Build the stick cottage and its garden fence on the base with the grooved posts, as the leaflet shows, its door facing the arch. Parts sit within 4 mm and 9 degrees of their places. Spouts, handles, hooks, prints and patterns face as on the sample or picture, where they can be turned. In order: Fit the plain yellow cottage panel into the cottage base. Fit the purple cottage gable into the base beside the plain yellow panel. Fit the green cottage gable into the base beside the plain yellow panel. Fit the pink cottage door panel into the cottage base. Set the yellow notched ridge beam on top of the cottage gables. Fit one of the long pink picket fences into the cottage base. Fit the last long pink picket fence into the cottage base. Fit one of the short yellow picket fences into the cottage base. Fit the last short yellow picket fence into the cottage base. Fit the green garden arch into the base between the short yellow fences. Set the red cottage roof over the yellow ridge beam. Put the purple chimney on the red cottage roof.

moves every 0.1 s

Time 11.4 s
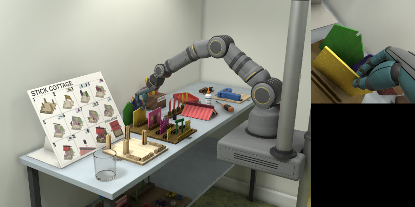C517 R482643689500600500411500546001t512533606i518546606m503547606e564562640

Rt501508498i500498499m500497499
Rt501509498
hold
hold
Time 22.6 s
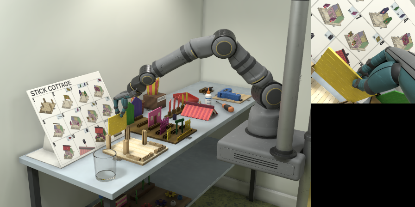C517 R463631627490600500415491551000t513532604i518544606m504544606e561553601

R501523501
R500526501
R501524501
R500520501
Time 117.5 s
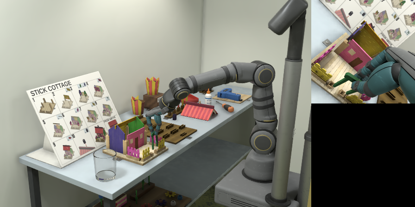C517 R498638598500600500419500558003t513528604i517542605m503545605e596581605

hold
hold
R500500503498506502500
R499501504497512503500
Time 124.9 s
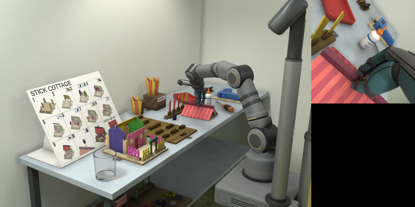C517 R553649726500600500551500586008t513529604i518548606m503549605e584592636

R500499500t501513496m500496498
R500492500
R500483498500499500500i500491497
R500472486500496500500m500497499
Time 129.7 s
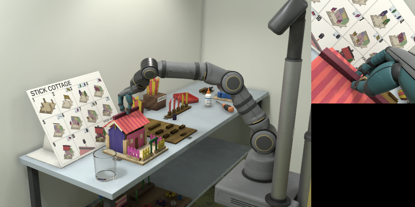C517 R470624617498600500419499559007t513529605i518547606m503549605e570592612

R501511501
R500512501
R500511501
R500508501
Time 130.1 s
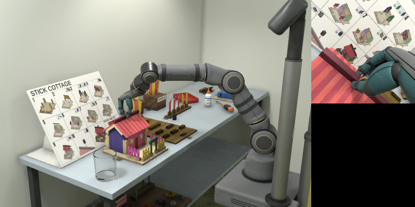C517 R470628617498600500419499559007t513529605i518547606m503549605e571591612

R501505501
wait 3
R500499501t501510497i499492497m501497499
Rt500503499i499497499m500499499
R500498500t500499500i500501500m500501500
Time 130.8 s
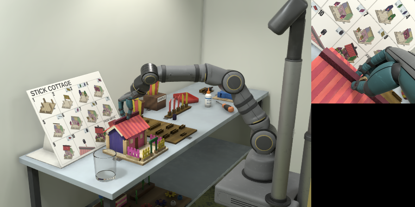C517 R470629617498600500419499559008t513528605i518547606m503549605e571591612

R500496500t500499500m499502500
R500489500t500498500i500502500m500502500
R500482501t500498500i500502500m500503500
R501477501t500495500i500507500m500506500
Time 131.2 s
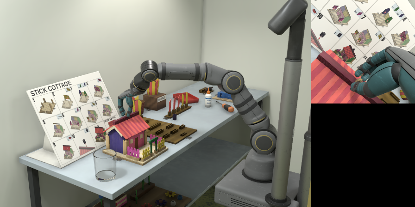C517 R470625617498600500419499559013t513525605i518550606m503552605e571591612

R501477501t500490499i500512499m500511500
R501484501t500488499i500515499m500514500
Rt500491500m500510501
hold
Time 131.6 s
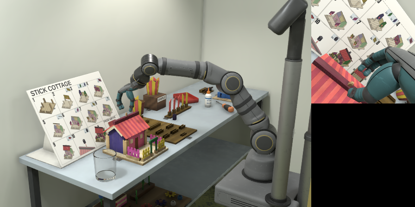C517 R470620617498600500419499559038t513514604i518564605m503565605e570592612

hold
Ri499501500
hold
Rt500497500i499504501m501496498
Rt500490501i498511502m501485490
Rt500482500i497518500m501474474
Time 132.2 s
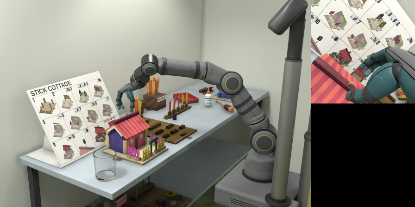C517 R470620617498600500419499559045t512508605i517573607m504556600e570592612

Rt500480499i496519498m501477466
Rt501485498m501486467
Rt500492498m501495483
hold
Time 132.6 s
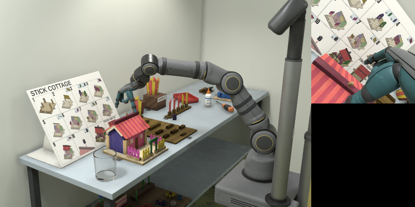C517 R470620617498600500419499559060t513490604i513589604m505537565e570592612

Rm500499497
Rm500500497
hold
hold
R501492501t500503501i499496501
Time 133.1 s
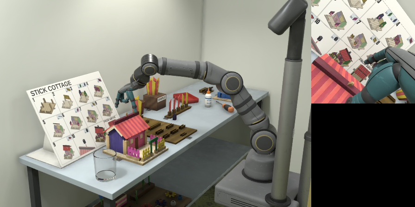C517 R470620617498600500419499559060t512490603i513589604m505537563e570592612

R502485504499502500500t500511501i499489501
R510486516499507501500t500516501i499484501
R519495531499513501500i500487500e515491508
R528505543499518501500t500511500i500488500
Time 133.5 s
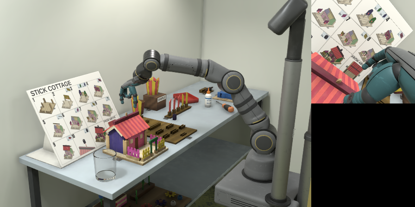C517 R473617623497600499425499566038t513505605i512573605m505537563e571591612

R532511548498521501500t500505500i500494500
R533515550498522501500t500507500i500494500
R533516551498523502500
R533516551499523501500
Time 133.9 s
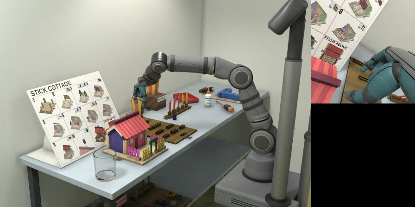C517 R484622640495600498444499583027t513512605i512566605m505537563e580587615

R533516551499523501500t500501500i500497500
R533516551499522501500t501505499i501492499m500500498
R533516551499522502500t500501500i500498500m500500499
R533515551499522502500i500502500m500500501
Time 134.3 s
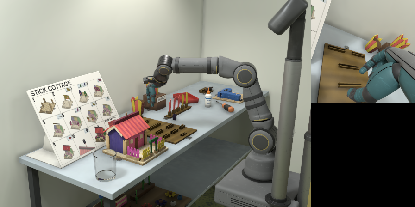C517 R495627657493600498468500595022t513514604i513562605m505537561e585585616

R533516550500522502500m500500501
R533516550500522501500t500499500
R533516550500522501500
R532516550500522502500
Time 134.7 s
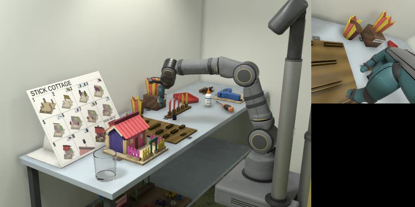C517 R505633675490600500494500600026t513513604i513565605m505537562e586585618

R532516551500522502500
R532516550500522502500
R533516550500522502500
R531519548500522502500
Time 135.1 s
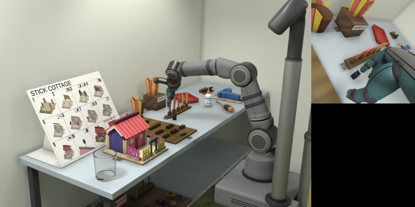C517 R516638692488599502520500598026t513513604i513565605m505537562e585586622

R529522546501520502500
R521528537501516501500
R513532527501511501500
R505531515500507500500
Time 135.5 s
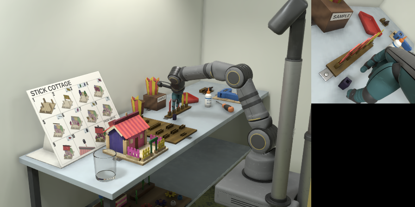C517 R522648705487599505537500593026t513513604i513565605m505537562e581589627

R501525507
R500515503500501500500
hold
hold
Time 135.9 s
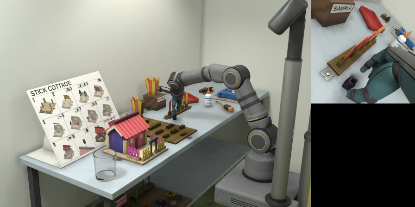C517 R522653706487599505539500592026t513513604i513565605m505537562e579590629

hold
hold
hold
hold
R499500499
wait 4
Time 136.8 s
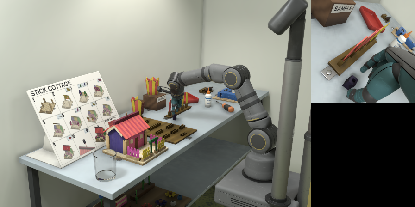C517 R522653705487599505539500592026t513513604i513565605m505537562e579590629

R500506501t500505500i500495500
R499512502
R498516502t500505500
R498514501t500504500i500496500
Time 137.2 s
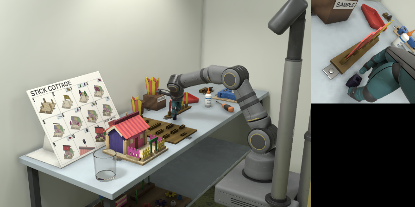C517 R522657706487599505539500592019t513518604i513561605m505537562e579591629

R499509500t500504500i500496500
Rt500504500i500496500
Rt500504500i500496500
Rt500504500i500496500
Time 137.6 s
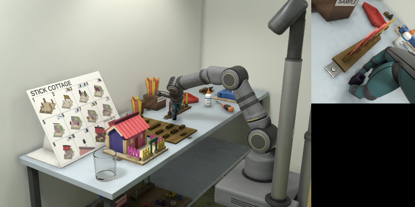C517 R521659706487599505539500592013t513522605i513557605m505537562e578592630

Rt500504500i500496500
Rt500504500i500496500
Rt500504500i500496500
Rt500504500i500496500
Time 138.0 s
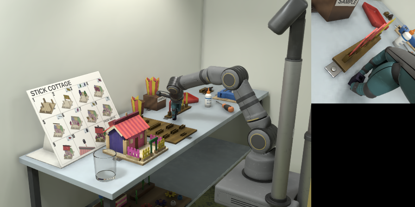C517 R521659706487599505539500592006t513526605i513552605m505537562e578592630

Rt499505500i500496500
Rt500507498i501494498
Rt502522491i504479491m500500498
Rt505535480i507467479m500500497
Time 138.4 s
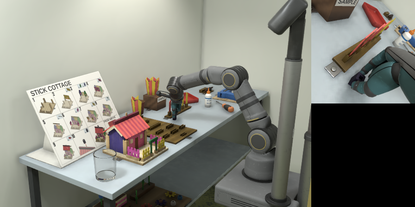C517 R521659706487599505539500592002t513529604i513551605m505537562e578592630

Rt506538476i509464475
R500498501i509463475m500500497
R501491500m500500497
R502482499
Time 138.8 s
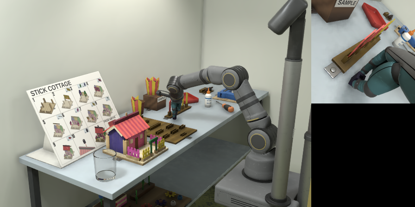C517 R522657706487599505539500592001t513530604i513551605m505537558e578592630

R502466494500499500500m500500497
R500454488500496500500
R493447478500491500500
R486449469500486500500i509462474m500500498
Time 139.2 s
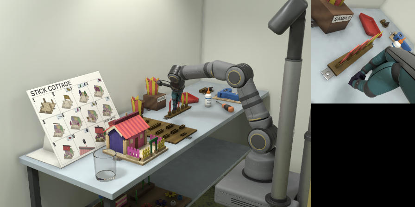C517 R521642701486599505533500594001t513530604i513551605m505537556e582588626

R478459460500482500500
R473468454500479500500
R469478451500478500500m500501498
R468483450500477500500
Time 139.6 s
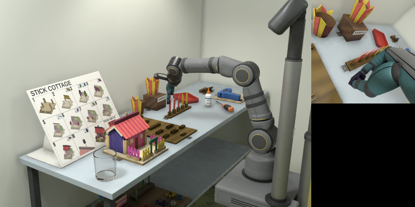C517 R512632685486599502510500600001t513530604i513551605m505538554e587585620

R467486451500477500500
R468486451499476500500
R467487451499476500500
R468486451499477500500
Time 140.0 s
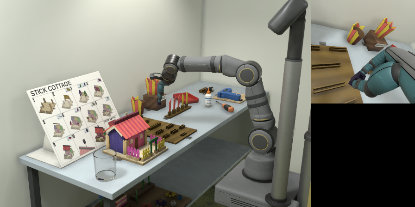C517 R501627667486599497482500598002t513530604i513551605m505538553e589584616

R467486451500477500500
R467486451500477500500
R467487452500477500500
R467487451499477500500
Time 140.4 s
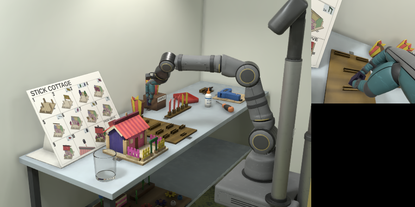C517 R491622650488599494456500590002t513530604i513551605m505538553e587584614

R467486451499477500500
R467486451500476500500
R468486451500476501500e483507504
R468487451500477501500e480509505
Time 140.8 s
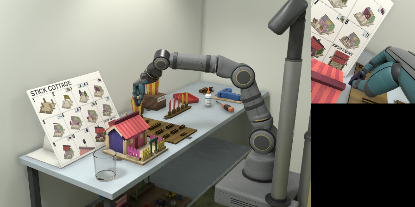C517 R480618632490599491433500574002t513530603i513551605m505538553e582586614

R469487453499478501500e476511504
R470489457499479500500
R477497468499484500500
R486505480500490500500
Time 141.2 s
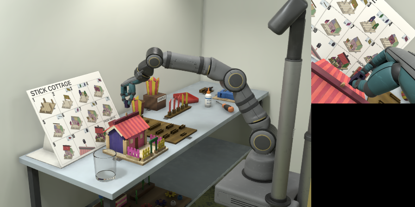C517 R471615618493599488418501557002t513530603i513551605m505538553e574590615

R495507491
R499505498
R500501501
hold
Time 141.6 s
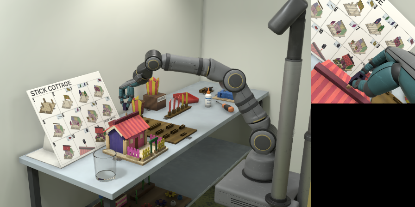C517 R470617617493599489417500555002t513530603i513551605m505538553e573590614

hold
R502503501501502503500
R503505500502504505500
R504506500502504505500
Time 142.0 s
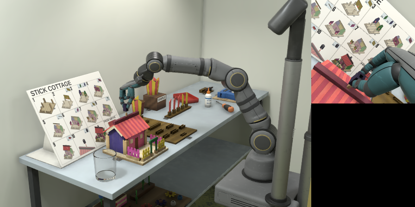C517 R470618617489599490418497557002t513530603i513551605m505538553e575589614

R502505500
R501505501
R500506502
R500507501t506535478
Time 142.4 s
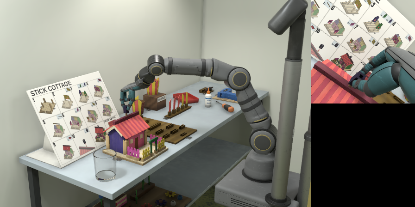C517 R471620617487599491419495558002t513530603i513551605m505538553e577588613

R500508501
R500510501
R501510501
R500511501
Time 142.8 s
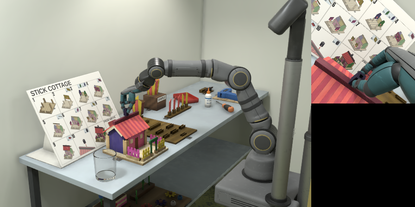C517 R471623617487599491419495558002t513530604i513551605m505538553e577588613

R500511500
R500510500
R500512501
R499512501
